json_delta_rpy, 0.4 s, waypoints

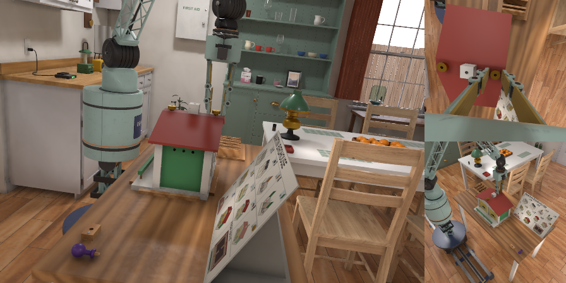R 548 -484 277, 0 0 -100, 100 -1 0, 39. Base. Camera 597 -1664 496, -4 96 -28, 99 8 11

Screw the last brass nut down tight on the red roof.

{"arm": {"rotation": {"roll": 0.0, "pitch": 0.0, "yaw": -0.3}, "grip": 0.12}}
